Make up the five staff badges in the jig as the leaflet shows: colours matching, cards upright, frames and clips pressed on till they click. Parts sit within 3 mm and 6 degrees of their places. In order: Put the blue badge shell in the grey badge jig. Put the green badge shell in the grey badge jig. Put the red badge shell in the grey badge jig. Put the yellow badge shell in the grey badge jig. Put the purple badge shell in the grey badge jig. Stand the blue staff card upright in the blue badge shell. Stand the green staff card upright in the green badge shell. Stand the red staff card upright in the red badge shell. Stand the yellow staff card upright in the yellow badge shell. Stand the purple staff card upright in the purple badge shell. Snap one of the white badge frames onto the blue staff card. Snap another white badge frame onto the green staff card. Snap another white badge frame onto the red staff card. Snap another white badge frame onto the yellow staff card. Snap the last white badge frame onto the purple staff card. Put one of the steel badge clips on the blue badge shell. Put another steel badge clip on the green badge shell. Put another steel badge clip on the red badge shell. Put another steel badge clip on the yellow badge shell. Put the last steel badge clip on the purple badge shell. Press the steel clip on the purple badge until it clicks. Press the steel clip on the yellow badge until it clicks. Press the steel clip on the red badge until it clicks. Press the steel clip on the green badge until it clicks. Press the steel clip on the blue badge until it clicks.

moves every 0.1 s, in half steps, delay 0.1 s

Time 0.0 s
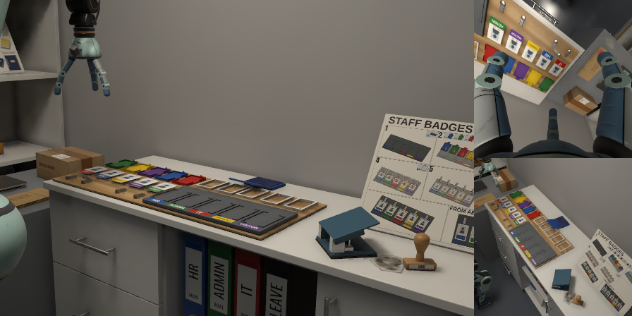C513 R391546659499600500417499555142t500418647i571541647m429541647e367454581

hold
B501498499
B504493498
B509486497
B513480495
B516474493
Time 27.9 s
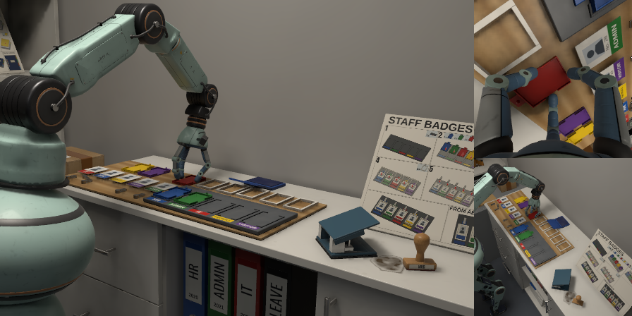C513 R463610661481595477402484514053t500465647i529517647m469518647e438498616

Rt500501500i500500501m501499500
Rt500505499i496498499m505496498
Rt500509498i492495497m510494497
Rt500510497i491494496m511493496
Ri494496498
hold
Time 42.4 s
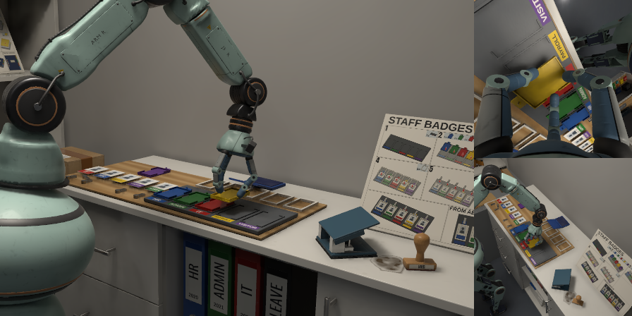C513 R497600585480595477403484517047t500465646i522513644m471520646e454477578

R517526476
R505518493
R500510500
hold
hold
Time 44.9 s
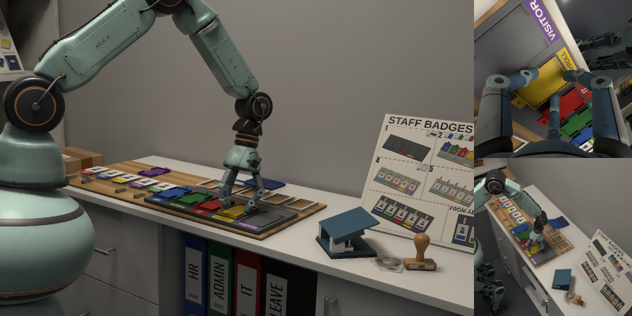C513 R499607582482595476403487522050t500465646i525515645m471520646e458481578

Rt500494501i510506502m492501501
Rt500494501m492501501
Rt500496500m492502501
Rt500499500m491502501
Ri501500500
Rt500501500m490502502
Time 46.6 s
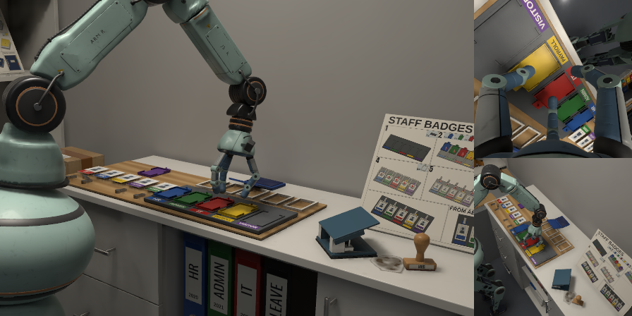C513 R493597591482595476403487521066t500459647i535520647m463520646e450474581

R439500591502498501500m501500500
R438500593502498501500
R438500593501498503500
R440502591501498503500
R440500591502498501500
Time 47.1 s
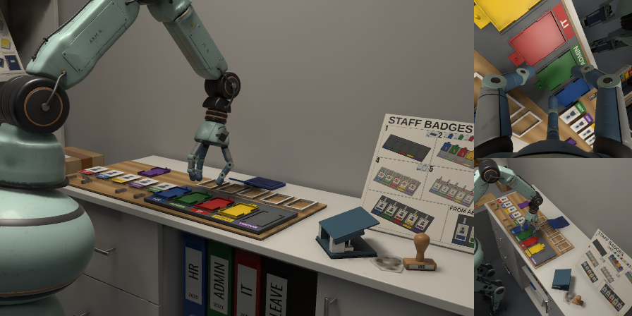C513 R476597617482595476403486519066t500459647i535520647m464521646e442475592

R440500591502498501500
R439500591
R440500591501498503500
R440500593
R440502591502498501500
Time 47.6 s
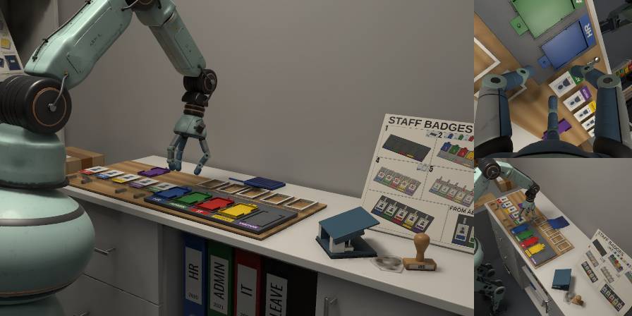C513 R460597642482595475403486517066t500459647i535520647m464521646e434479604

R439500591
R439500589
R441500590504498501500
R440502593
R442508586501498503500
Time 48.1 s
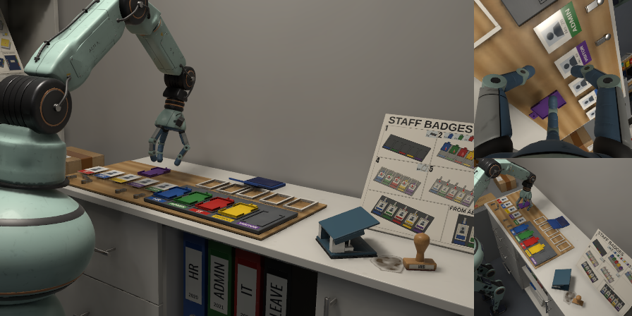C513 R443597667482595476402486515066t500459647i535520647m464521646e426488616

R446518581
R455528567
R469534546
R483528526
R495518509
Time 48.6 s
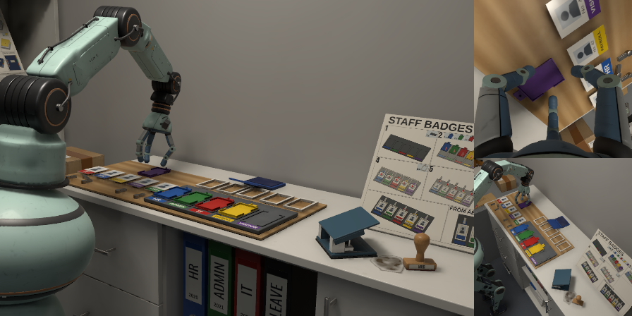C513 R432604683481595476402485515066t500459647i535520647m464521646e422501626

hold
R502504501
hold
hold
hold
R501510498500498500500
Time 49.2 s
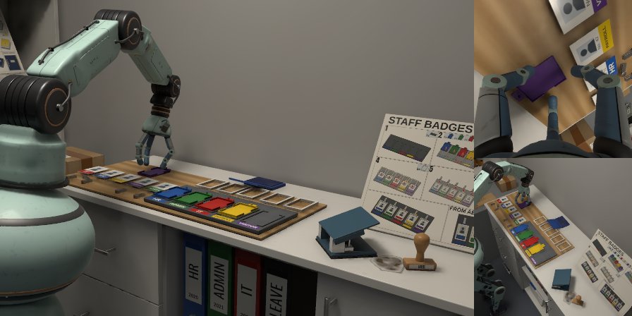C513 R432605683481595476402484515066t500459647i535520647m464521646e422502626

R501520498
R500522500
R500516500
R500510500
R500506500
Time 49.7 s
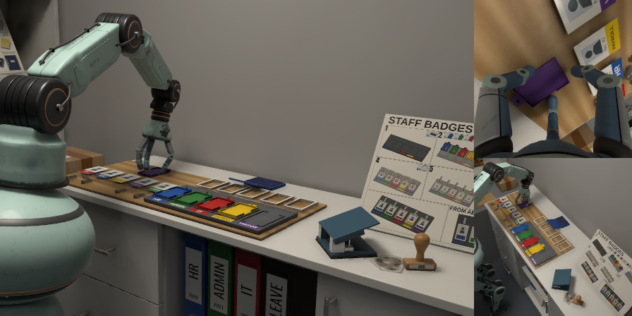C513 R432609683481595476402484514066t500459647i535520647m464521646e422504627

hold
hold
Rt500511500i491495500m510494500
Rt500504499i496498499m504498499
Rt500507498i491495498m509495498
R500502500t500507498i490494497m510494497
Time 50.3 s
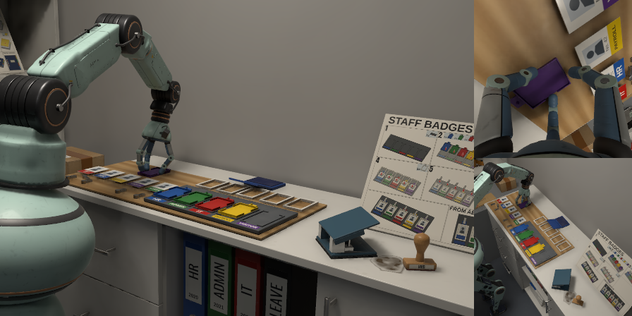C513 R432610683482595476402485514054t500465646i529517646m469518646e422504627

hold
hold
hold
hold
R500500500
R500496500
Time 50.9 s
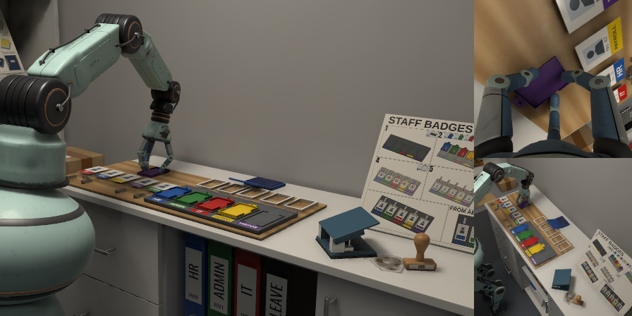C513 R432610683482595476402485514046t500466646i521512644m472521646e422504627

R500490500
R500484500
R500474500
R503464497
R516460478
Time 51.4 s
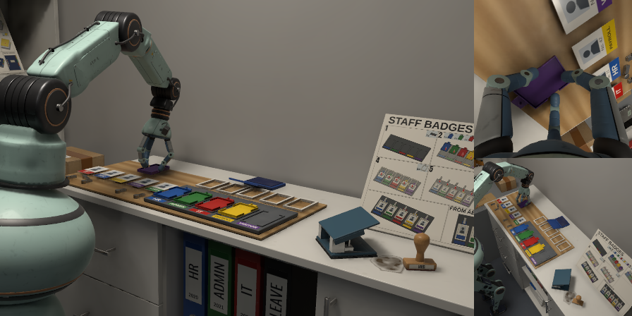C513 R432605683482595476402485514046t500465646i521512644m473521646e422501626

R532460456
R548468434
R557482421
R561492417498502499500
R561496416
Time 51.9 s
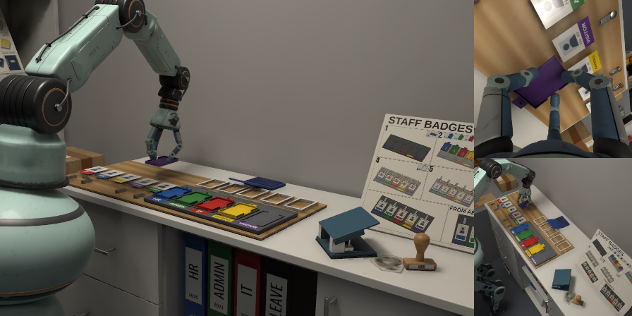C513 R444597667481595477402484514046t500465646i521512644m473521646e428488615

R562498414
R562500414
R561500416
R564500414498502499500
R564500414
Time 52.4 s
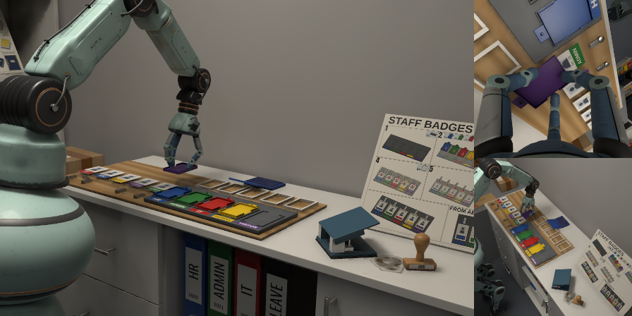C513 R463597641481595476402485516046t500465646i521512644m473521646e436480604

R561500416
R561498416
R562500414
R561500416499502497500
R561500416
